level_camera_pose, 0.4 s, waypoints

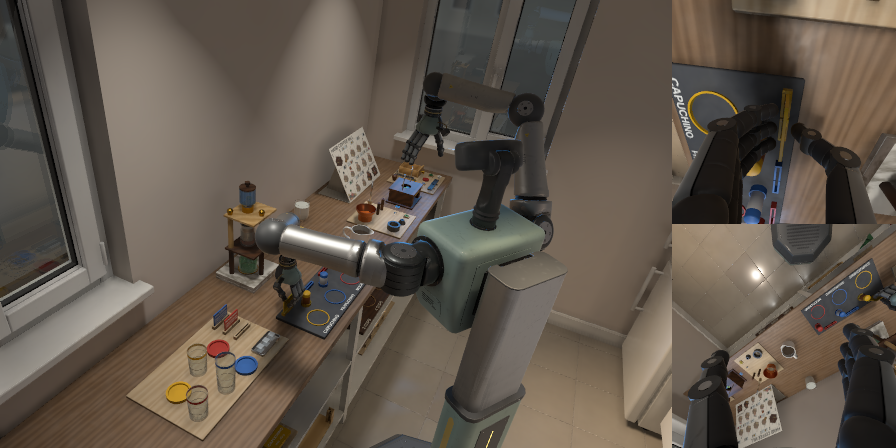R 368 636 1563, 0 100 0, -87 0 -50, 126, tips 0 -75 145, 23 74 147, 0 74 147, -23 74 147. L -71 1132 1332, 6 100 -3, -90 7 42, 16, tips 0 17 145, 23 -16 147, 0 -16 146, -23 -16 147. Base. Camera 1198, 5 52 85, 100 -9 0
R592659641500600500413500450126t500500500i500500500m500500500r500500500 L482783583506600497410507542016t500500500i500500500m500500500r500500500 B500500500

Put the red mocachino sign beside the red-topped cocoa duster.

L482781583506600497410507542016i500499500m500499500r500499500
